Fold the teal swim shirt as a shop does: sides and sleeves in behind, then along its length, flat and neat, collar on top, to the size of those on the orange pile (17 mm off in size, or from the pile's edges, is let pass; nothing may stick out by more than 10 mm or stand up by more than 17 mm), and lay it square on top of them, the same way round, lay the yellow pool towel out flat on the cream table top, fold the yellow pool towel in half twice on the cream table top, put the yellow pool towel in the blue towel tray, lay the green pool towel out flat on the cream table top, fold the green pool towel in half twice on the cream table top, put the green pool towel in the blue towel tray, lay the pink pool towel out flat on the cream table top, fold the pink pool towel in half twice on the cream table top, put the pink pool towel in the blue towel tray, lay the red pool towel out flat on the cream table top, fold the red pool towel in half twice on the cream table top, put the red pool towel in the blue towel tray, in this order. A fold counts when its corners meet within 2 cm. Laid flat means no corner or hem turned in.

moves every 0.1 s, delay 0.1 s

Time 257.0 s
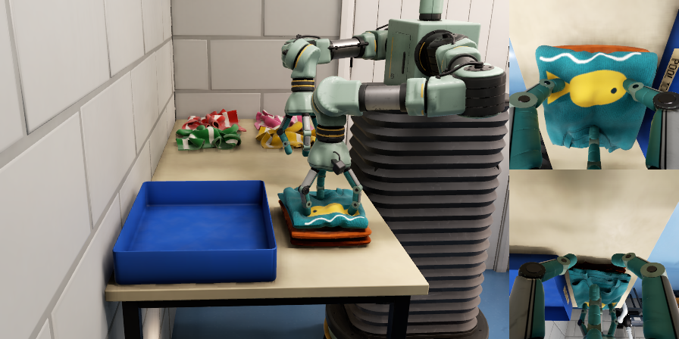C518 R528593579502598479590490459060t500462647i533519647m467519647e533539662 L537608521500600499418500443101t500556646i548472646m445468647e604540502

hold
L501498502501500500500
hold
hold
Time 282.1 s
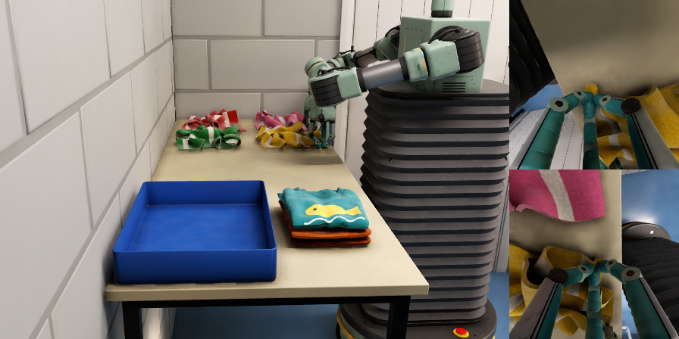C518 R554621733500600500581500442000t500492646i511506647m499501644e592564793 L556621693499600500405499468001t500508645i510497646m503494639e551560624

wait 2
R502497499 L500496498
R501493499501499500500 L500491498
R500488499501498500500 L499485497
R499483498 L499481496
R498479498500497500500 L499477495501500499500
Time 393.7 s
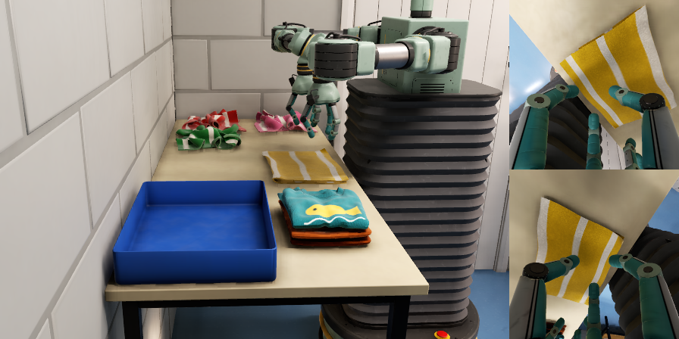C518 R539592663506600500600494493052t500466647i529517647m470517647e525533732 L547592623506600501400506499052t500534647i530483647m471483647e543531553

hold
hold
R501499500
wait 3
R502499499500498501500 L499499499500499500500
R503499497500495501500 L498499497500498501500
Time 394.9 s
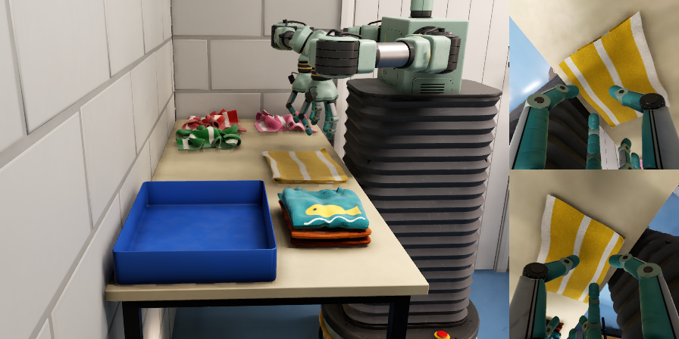C518 R540591662504600501600496500052t500466647i529517647m470517647e525531730 L545591623504600501400505497052t500534647i530483647m471483647e544530553

R507499490499486501500 L494499492499495501500
R507498490500485501500 L493499492499495501500
R508498489500484501500 L492499491499494501500
R508498488499483501500 L491500491500494501500
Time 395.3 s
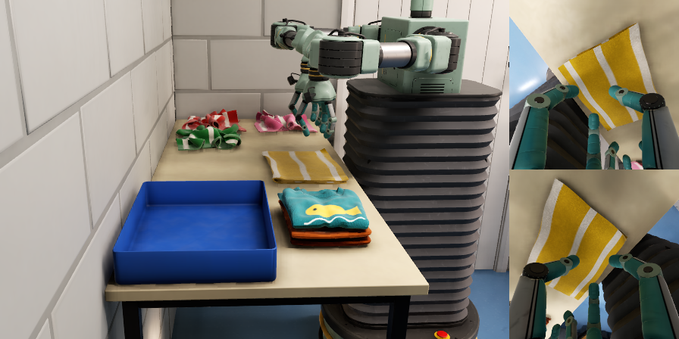C518 R541591658504600501599496515052t500466647i529517647m470517647e524530727 L543591620504600501400504492052t500534647i530483647m471483647e545530550

R508499488499482501500 L491500491500494501500
R508499487499481501500 L491500491500493501500
R509499487500480501500 L491500491499493501500
R509499486499479501500 L490500491499493501500
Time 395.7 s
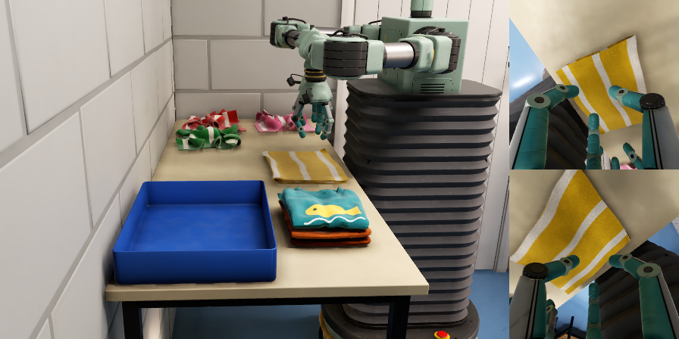C518 R544591654503600501594497534052t500466647i529517647m470517647e523528722 L540591617503600501401503485052t500534647i530483647m471483647e548530548

R509499485499479501500 L490500491499493501500
R509499485499478501500 L490500491500492501500
R509499485499477500500 L489500492500492501500
R508499484499477500500 L489501492500492501500
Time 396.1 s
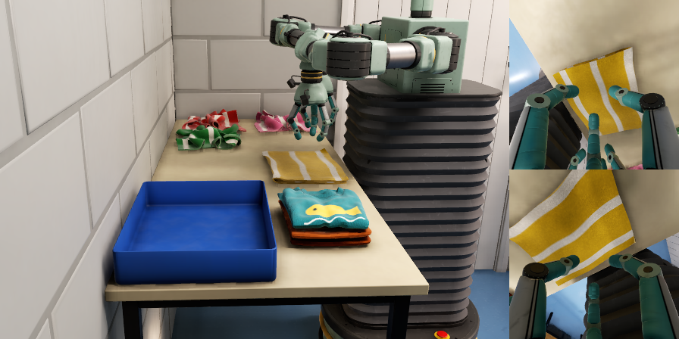C518 R546591649502600501583498555052t500466647i529517647m470517647e523526716 L536591614502600500403502477052t500534647i530483647m471483647e549530545

R508499484499476500500 L489501493500492501500
R508499484500476501500 L490501493499492501500
R508499484500476501500 L490501495499492501500
R508499483499476501500 L490501496499492501500
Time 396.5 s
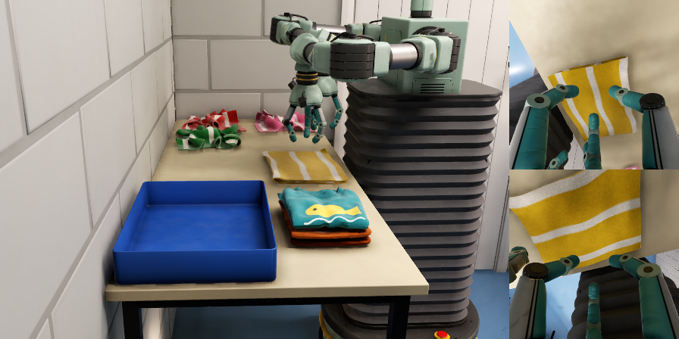C518 R548591644501600501566499575052t500466647i529517647m470517647e523524709 L532592611501600500405501468052t500534647i530483647m471483647e551530544

R507498483499475500500 L490501497500491501500
R507498483499475500500 L490501498500491501500
R506498483499475500500 L490502499500491501500
R506499483499475501500 L490502499500491500500
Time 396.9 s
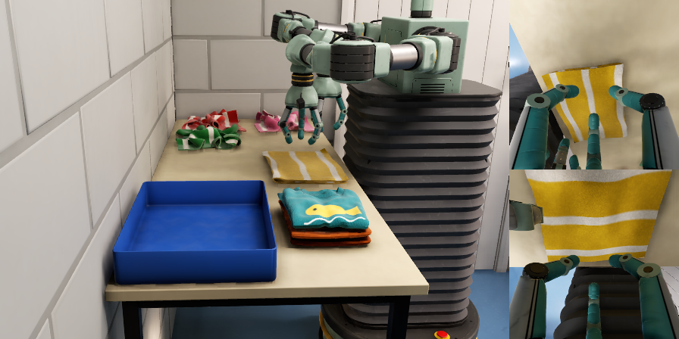C518 R550591638501600500543499590052t500466647i529517647m470517647e524522703 L529593610500600500409500460052t500534647i530483647m471483647e551531543

R506500483499475501500 L491503500500491500500
R506501483500475501500 L491504500500491500500
R505502483500475500500 L491505501500492501500
R505504483500475500500 L491506501500492501500
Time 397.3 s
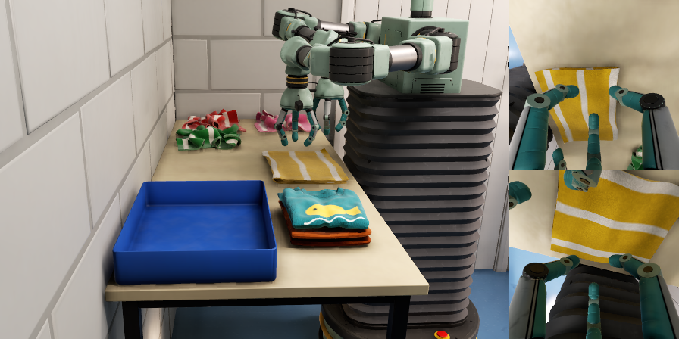C518 R552591632500600500517500599052t500466647i529517647m470517647e525520697 L526594609500600500413500451052t500534647i530483647m471483647e551532544

R505506483499476500500 L491506501500492500500
R505508484499476500500 L492507501500492500500
R505509484499477500500 L492508501500492500500
R504510484500477500500 L493508501499492500500
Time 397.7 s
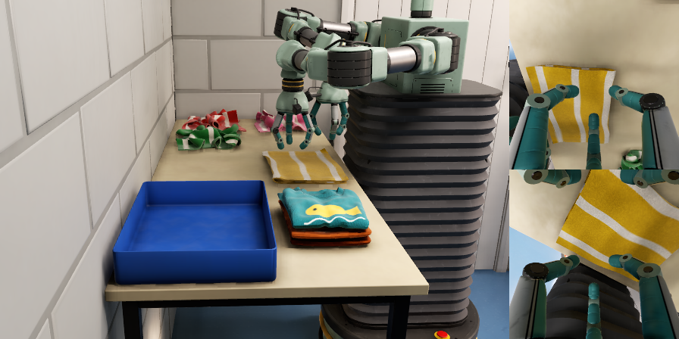C518 R553593627500600500490500599052t500466647i529517647m470517647e526519691 L522597609500600500418500443052t500534647i530483647m471483647e550534545

R504511484500478500500 L493508501499492500500
R504512485500478500500 L494508501500492500500
R504512486500479500500 L494509501500493500500
R504512487499480500500 L495509502500493501500
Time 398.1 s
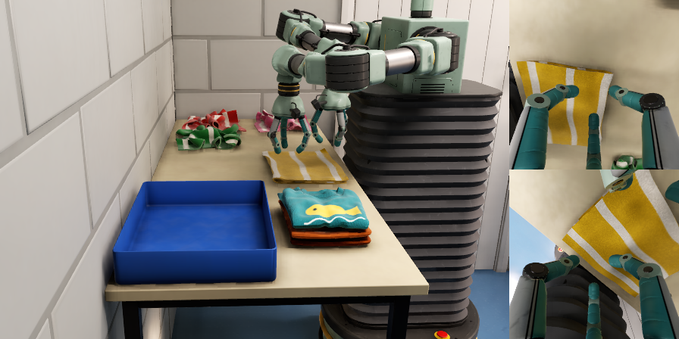C518 R554597621500600500466500594052t500466647i529517647m470517647e528520685 L520600609500600500423500436052t500534647i530483647m471483647e549536546

R503512487499481500500 L495509502500493501500
R503512487499481500500 L495508503500493501500
R503512488500482501500 L495508503500494500500
R503511489500483501500 L496508502500494500500
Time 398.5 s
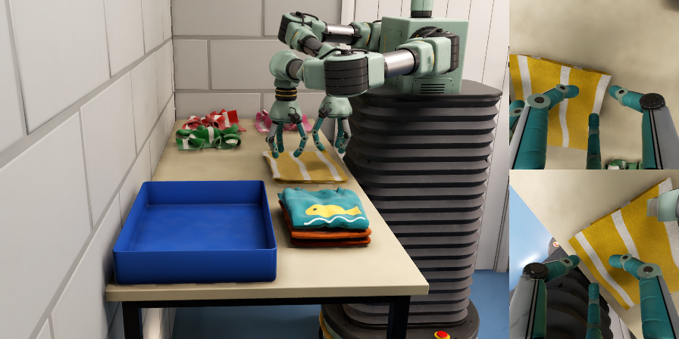C518 R554601617501600500446500584052t500466647i529517647m470517647e529522680 L518603610500600500428500431052t500534647i530483647m471483647e549539547

R503510490500485500500 L496507502500495500500
R503510491500486500500 L497506502500495500500
R502509492500487500500 L497506503500496500500
R502508492500488500500 L498506503500496500500
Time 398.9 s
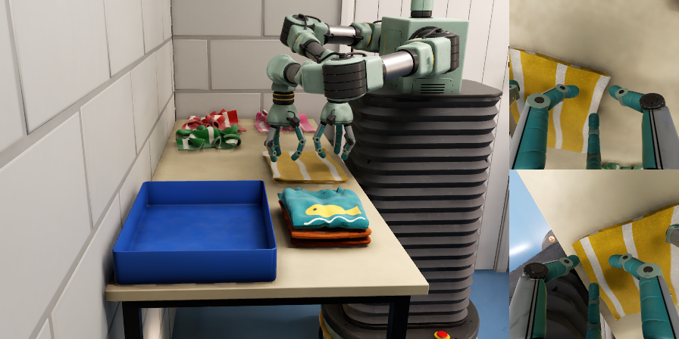C518 R555605613500600500433500574052t500466647i529517647m470517647e531524676 L517606610500600500432500427052t500534647i530483647m471483647e548541548

R501507493500489500500 L498505503500496500500
R501506494500491500500 L499503502
L499501502
hold
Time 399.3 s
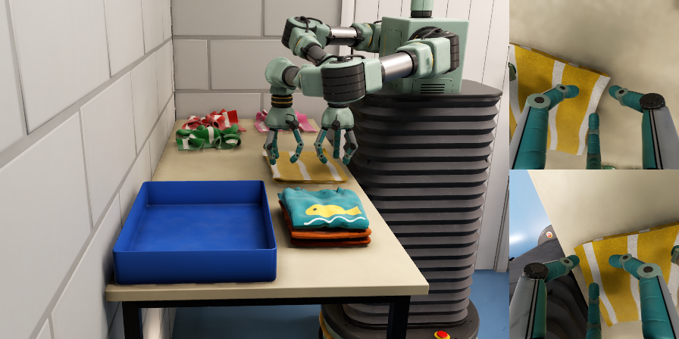C518 R555608611500600501425500566052t500466647i529517647m470517647e532525673 L516608611500600500435500424052t500534647i530483647m471483647e548543549

hold
R501499501499499500500 L501499501
hold
hold
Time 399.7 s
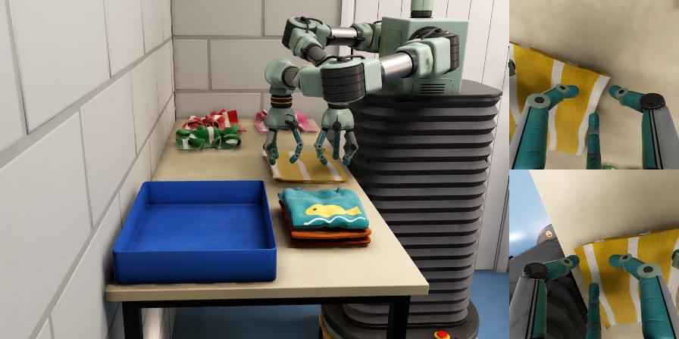C518 R555608610500600500424500565052t500466647i529517647m470517647e532526672 L515608611500600500435500424052t500534647i530483647m471483647e547543549

R501501501 L502502501
R501505501500500501500 L502505501
R501509501 L503509502
R501512502e500514498 L503512502
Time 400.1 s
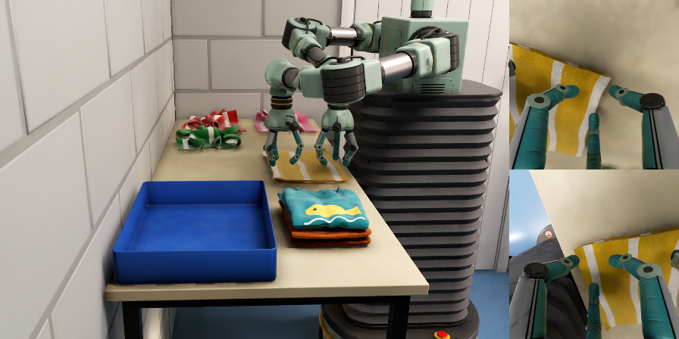C518 R555609610500600500423500564052t500466647i529517647m470517647e532526672 L516609611500600500435500424052t500534647i530483647m471483647e547543549

R501514502 L503514502
R501515502501500501500 L503515502500499500500
R500515502 L503515502
R501515502 L503515501501500499500
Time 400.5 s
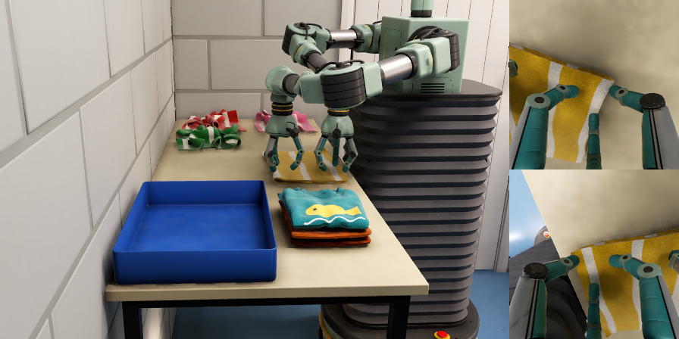C518 R555614611500600501423499564052t500466647i529517647m470517647e532530672 L516614611500600500436501424052t500534647i530483647m471483647e548546549

R501513501 L503512501
R501510501 L502510501
R501506501
hold
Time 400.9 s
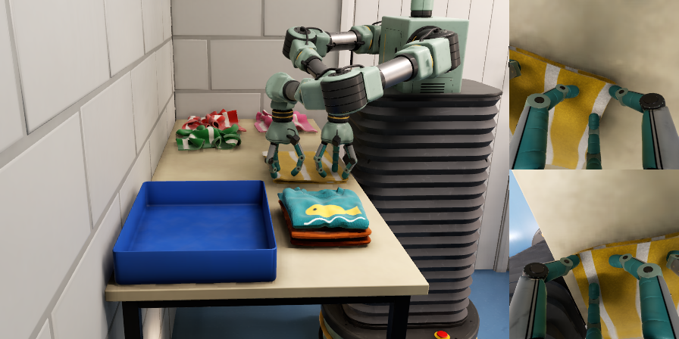C518 R555618611499600501423499564052t500466647i529517647m470517647e533533671 L517618611501600501435502424052t500534647i530483647m471483647e548549549

L501500501
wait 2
R501499501 L501500501
R501501501 L501501501
R501502501 L501503501
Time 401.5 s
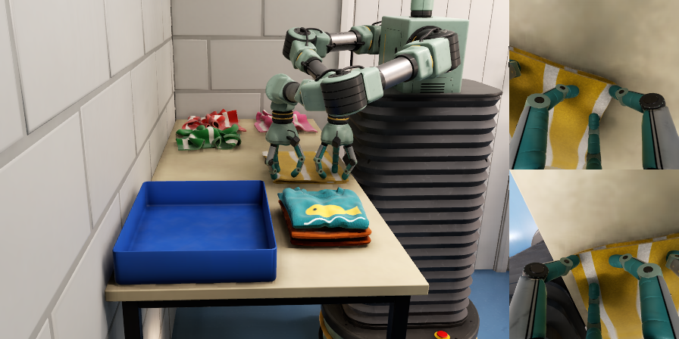C518 R555619611499600501423499564052t500466647i529517647m470517647e533533671 L517619611501600501435502424052t500534647i530483647m471483647e548550549

R501503501 L501504501
R501504501 L502505501m499500500
R501504501 L502504501m499500500
R501504501i500500499
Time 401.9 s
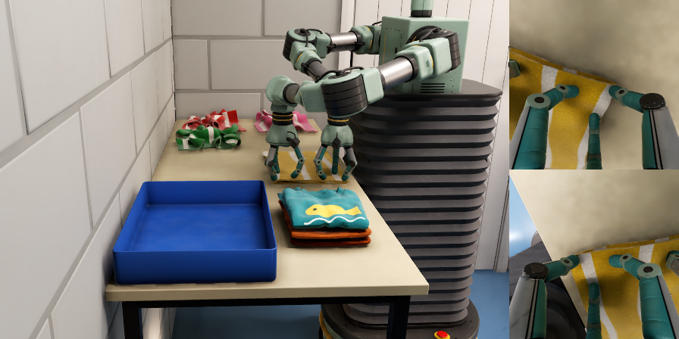C518 R555620611499600501423499564052t500466647i529517647m470517647e533534671 L517620611501600502435502424051t500534647i530483647m471484646e549551549

hold
L501502501
Rt500499500 Lm499498501
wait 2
Lt500501499
R500502501i500500501 Lm498497501
L501502501
hold
Rm501501500
Rt500499500 Lt500500501m498497501
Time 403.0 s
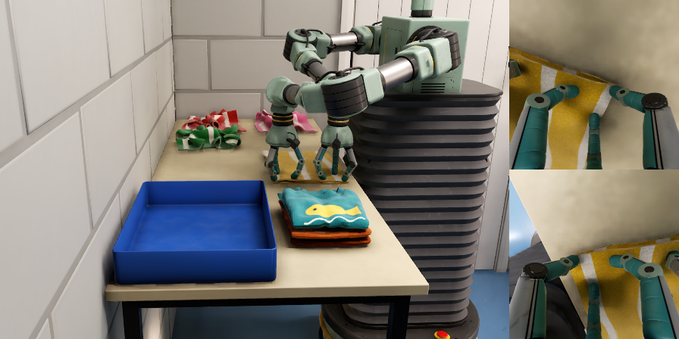C518 R555621611499600501423498564052t500466646i529517646m470517646e533535671 L517621612501600501435502424052t500534646i530483647m471484646e549551549

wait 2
Rt500504500i496498500m504498500 L502502501t500496500i496502500m504501500
R499502502 L503502501t500495500m504502500
R499502503 L504502502t500495500
R498502503t500504500i496497500m504498500 L504502502t500495500i495502500m504502500
R498502503t500504500i496498500m504498500 L504503503t500495500m504502500
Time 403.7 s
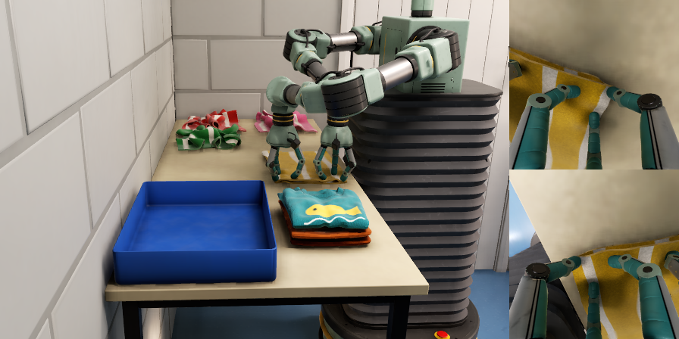C518 R555621611499600501423498564046t500470646i528516646m473515646e533535671 L517621612501600501435502424045t500529647i528485647m474485646e549551549

R497502503t500504500 L504503503t500495500i495502500
R497502504t500504500i495498500m504499500 L504503503t500495500i495502500m504502500
R497502504t500504500m504499500 L504502503t500495500
R497503504t500504500i495498500 L504503503t500494500i495501500m504501500
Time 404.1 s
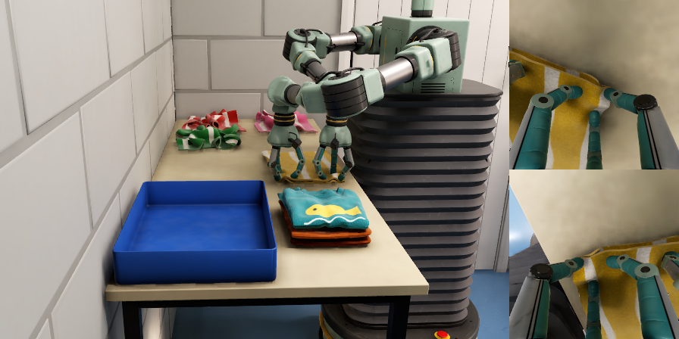C518 R554621611499600501423499564039t500474646i526514647m475513646e533534672 L518621612501600501435502424038t500525647i526487647m476487646e548551550

R497502504t500504500m504499500 L504503503t500494500i495501500m504501500
R497502504t500504500i495499500 L504503504t500494500i495501500m504501500
R497502504t500504500i495499500m504499500 L505502504t500494499i495501500m504501500
R497503504t500504500i495499500 L505503504t500493499i494501500m505502500
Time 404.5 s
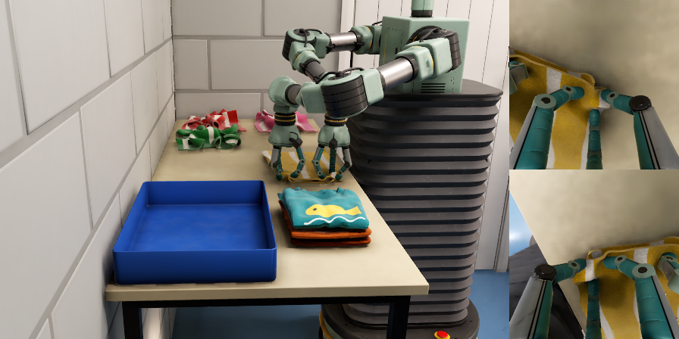C518 R553621612499600501423499564032t500478646i523512646m478511646e532534672 L519621613501600501435502424031t500520647i523488647m478488646e548551550

R497503504t500505500i495499500m504499501 L505503503t500499499i494501500
R497502504t500505500i495499500 L504503503i494502500m505502500
Rt500505500i495499500m504499500 L504502502i494502500m505502500
R499503503t500505500i495499500m505499500 Li498500499m505502499
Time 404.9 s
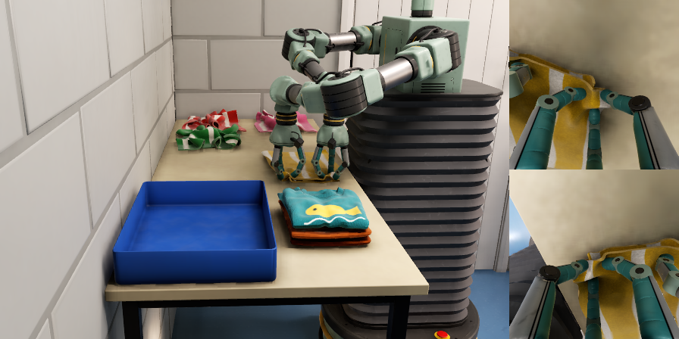C518 R552620612499600501423499564025t500482647i520510647m481510647e532534673 L520620614501600501435502424027t500520647i520490647m481490647e548552550

Rt500506500i495498500m505499500 L502503501m506502499
R500503502t500501499i499500500 Li499499499m506503499
Rt500503499i497499499m503500499
R500503502t500516492i481490490m519490490 L502502501t500486494i484508493m515509492
Rt500528484i467482477m532483477 Lt500474485i469516480m529517478
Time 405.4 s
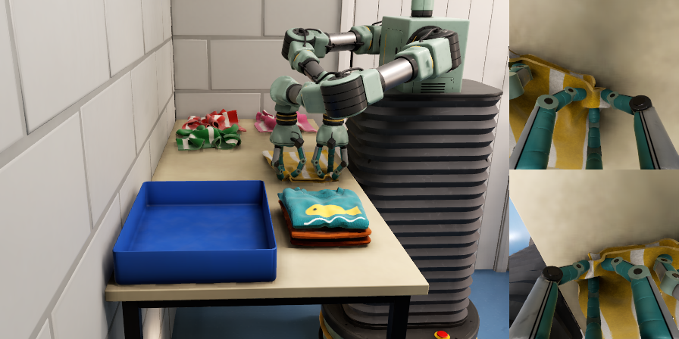C518 R552620612499600501423499564022t500484647i519510647m482509647e532534673 L520620614501600502435502424025t500520647i520490646m484491647e548552550

Rt500534476i461477466m539478466 Lt500466477i460522467m537521465
Ri467479469 Lt500471480i464520469m532519469
Rt500529478m534478468 Lt500474482i468519472m530519471
Ri468479470 Lm530519472
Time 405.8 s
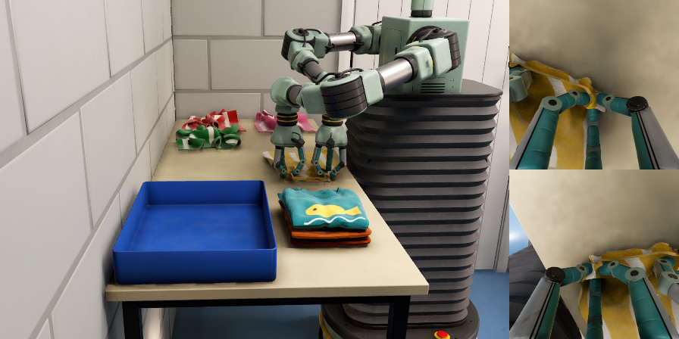C518 R551621612498600501423498564009t500490645i510508644m489509644e532534673 L521621614502600501435502424008t500512643i512493643m492493643e548552550

L499500501500500501500
R503500503 L499498502499500501500
R502497505499500499500m533478469 L500495503498500502500
R501494508498501498500 L500492506497500502500
R500490510497501498500 L501488509496500502500
R500487513496500498500 L500485512495500502500
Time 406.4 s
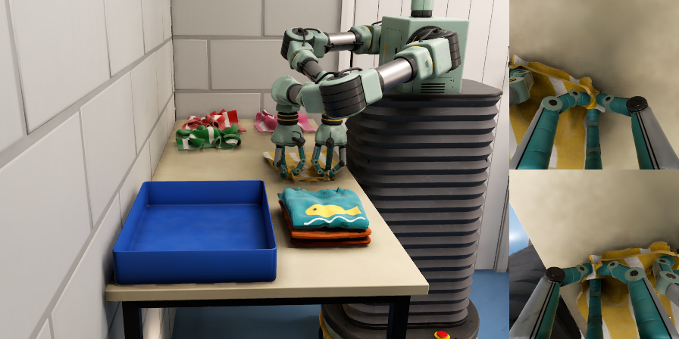C518 R551620613499600500423499564008t500491645i510508644m489509644e531534675 L521620614501600500436501423008t500511643i512493643m492493643e548551551

R500484514495500498500 L500482513494500502500
R500483516493500498500t500528479 L499480515493500502500i469518473
R500482517492500498500 L499480517492500501500
R500481519492500498500 L498479518492500501500
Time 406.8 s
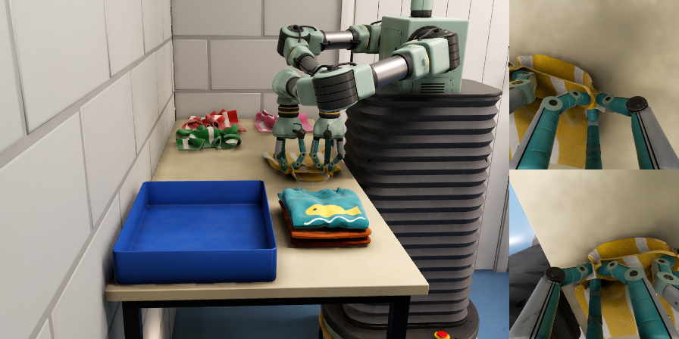C518 R550616617501600495424504565007t500491644i509508644m489508644e528532682 L521616617500600494436495423007t500512643i511494643m492494643e544548556

R500481520491500498500 L498480519491500500500
R500481521491500498500 L498480520491501500500t500474482
R500482522490500498500 L498481521490501500500
R500483521490500498500 L498481522490500500500
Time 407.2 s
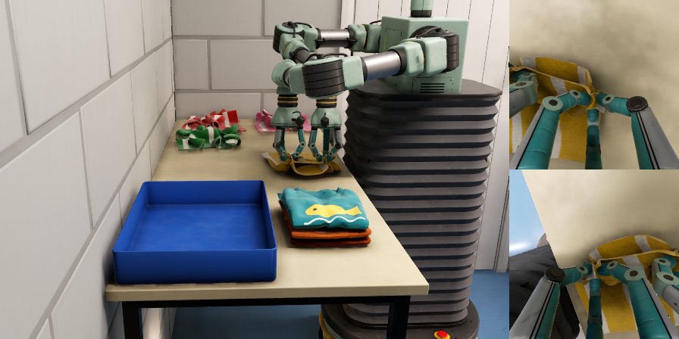C518 R550610622502599486424511564007t500491645i509508644m490508644e525530693 L521610623500599485436488424007t500512643i511494643m492494643e538542564

R500484521490500499500 L498482522490500500500
R500485520491500499500 L498484521490500500500
R500487519491500499500m532479471 L498486519491500500500
R501488516492500499500 L498488517492500500500
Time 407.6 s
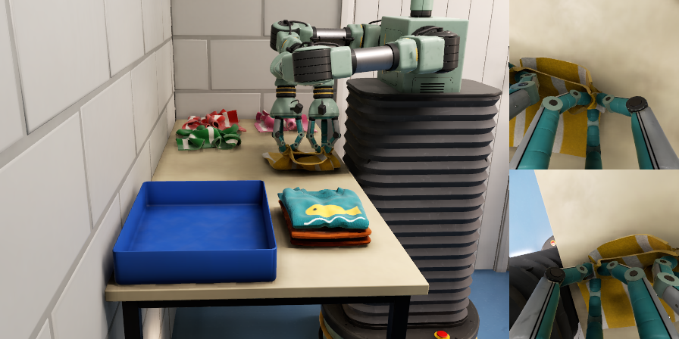C518 R549606628503597475424519562007t500491645i509508644m490508643e523529706 L520605629500597475436481426007t500512643i511494643m492494642e532537576

R501491514493500499500 L499490515493500500500
R501493510495500499500 L499492511
L499494507497501501500
hold
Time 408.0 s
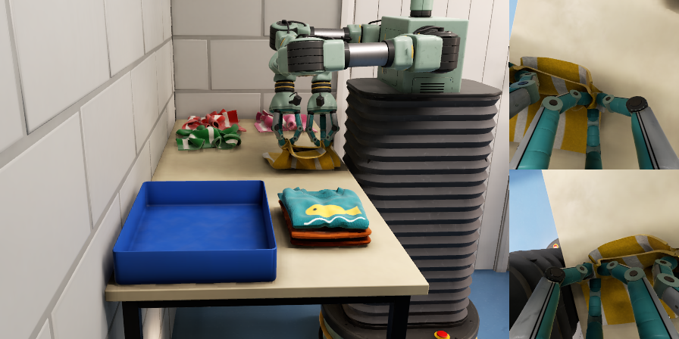C518 R549602633504594467424524561007t500491645i509508644m490508643e523530715 L520602633501594467436475427007t500512643i511494643m493494642e530533585

hold
hold
R502500506496500499500 L499499506496500500500
R501500513492500499500 L498499513492500500500
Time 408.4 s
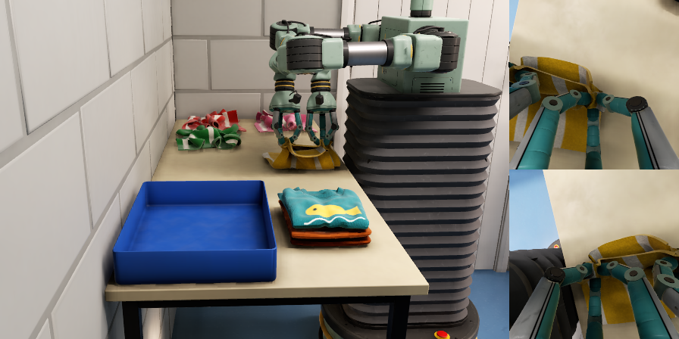C518 R549602633504594466424525560007t500491645i509508644m490508643e523530717 L520602634500594466436474428007t500512643i511494643m493494642e530532586

R500500521487500498500 L498499522487500500500
R499500527484500498500 L498498527483500500500
R499501530480500497500 L497499530480501500500
R500502530478499497500 L497501530478501500500
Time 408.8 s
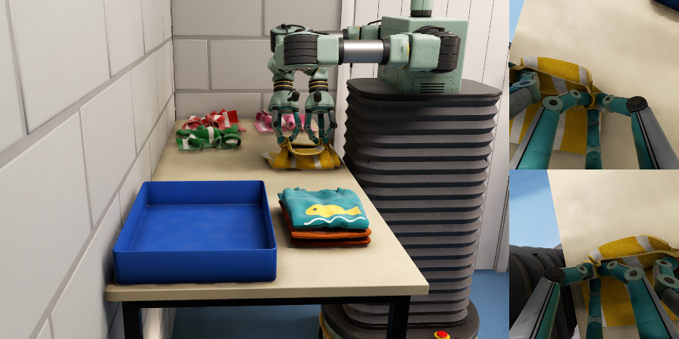C518 R548602638506590456425533557007t500491645i509507644m490508643e524535729 L519602639501590456436467431007t500512643i511494643m493494642e528531598

R500506529477499497500 L498505529477501501500
R501511527477500497500 L498509527476501502500
R501515524478500497500 L498513523477501502500i468517473
R501517520479500497500 L498515520479501503500
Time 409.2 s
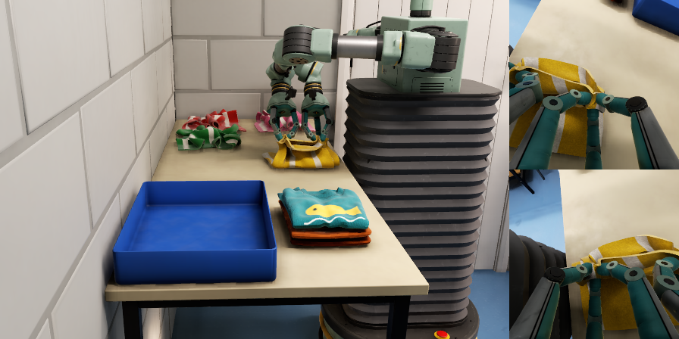C518 R547603647508577436426547547007t500490645i509507644m490507643e533546752 L519604647501576435435451442006t500511643i512495643m494494642e530529622

R501516515482500497500 L497513515482502503500
R501514510486500498500m531480472 L498511511487502503500e514535534
R502510506491500499500 L499507506492501502500m528518474e508532516
hold
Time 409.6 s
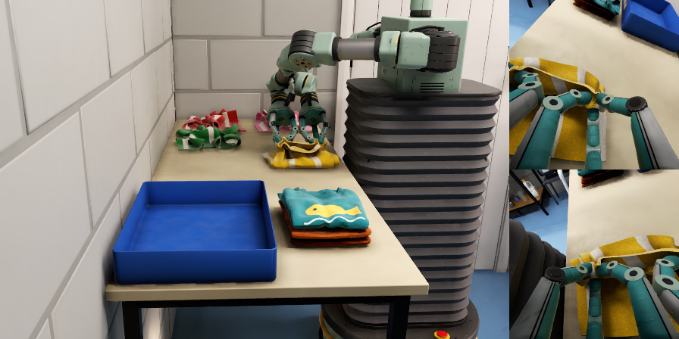C518 R547608652510562422427558536007t500490645i509507644m490507642e543555765 L518608653499561420436438454006t500511643i512495643m494494641e536535641

hold
L500499499499501501500
L500498500
hold
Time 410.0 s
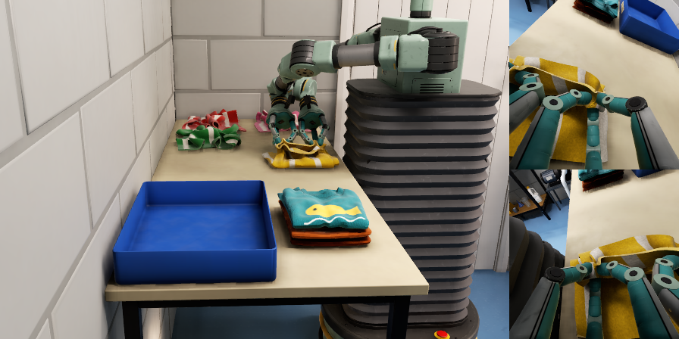C518 R547609653510559420427559534006t500490645i509507643m491507642e545557767 L518609653499558419436437456006t500511643i512495643m494495641e536541642

hold
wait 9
Rt500527481i471482474m529481476 Lt500477484i470516476m526517477
R504500498t500513491i484489488m516489490 L499499498t500489493i483508489m513509490
R504500497t500494499i503500500m497500501 L499499497t500506501i501498501m493498502
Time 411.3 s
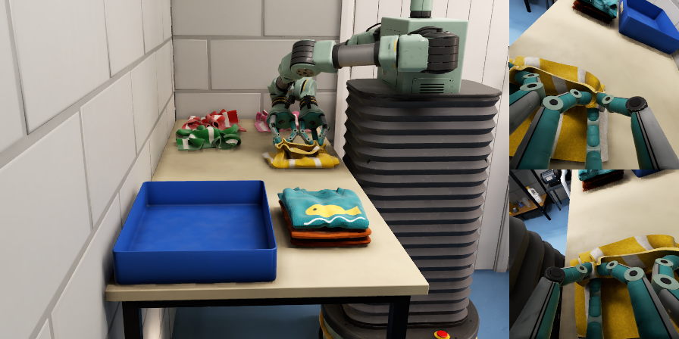C518 R547609653510558420427559534007t500490645i509507644m490507642e545557767 L518609653498558418436436457006t500511643i512495643m494495641e536541642

Rt500486501i512505503m488505504 Lt500513503i510493504m485493505
R505500497t500486501i513506503m487506504 L498498497t500514503i511492504m483492505
R505499498t500488502i513506503m488506504 L498498498t500511502i510492503m486493504
R505498500t500495501i509505502m495503501 L497497499t500504501i507494502m495497502
